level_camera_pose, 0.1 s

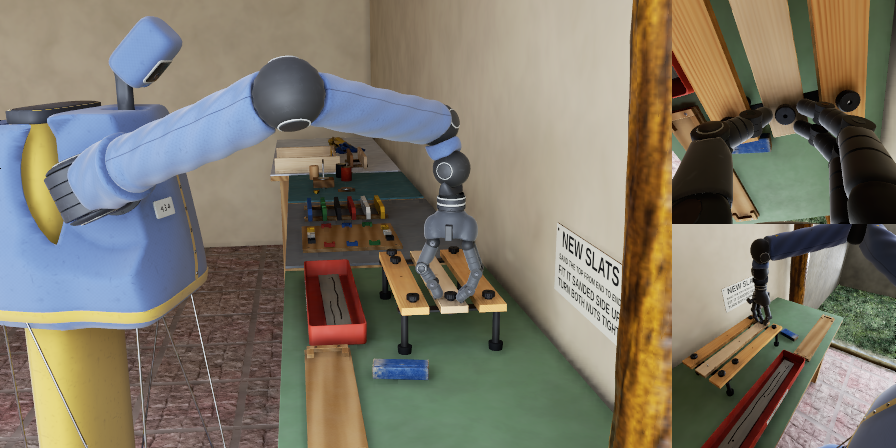R 231 511 1533, 0 100 1, 97 0 -24, 29, tips 0 -26 177, 15 26 178, -15 24 178. Base. Camera 650, -1 23 97, 100 3 0
R558628633500600501597500476029t500500500i500500500m500500500 B500500500

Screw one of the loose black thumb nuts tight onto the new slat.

R558628633500600501597500477029i500499500
